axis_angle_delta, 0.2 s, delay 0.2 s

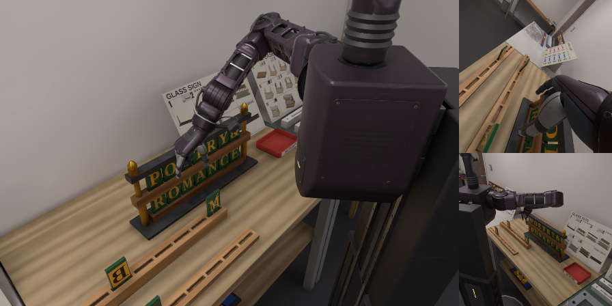R 368 -165 214, 0 0 -100, 73 68 0, 47, tips 13 -2 104, 13 80 105, 5 36 63, -8 34 55, -18 33 50. Base. Camera 187 470 729, 10 -81 -58, -99 -12 -1

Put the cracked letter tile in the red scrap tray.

position: -4.4 -2.7 -7.1; rotation: -0.01 0.02 1.00 10.0; gripper: 4.8; thumb: 0.0 -0.1 0.0; index: 0.0 0.1 0.0; middle: 0.0 0.0 0.0; ring: 0.0 -0.1 0.0; little: 0.0 0.0 0.0
base: 0.0 0.0 0.0
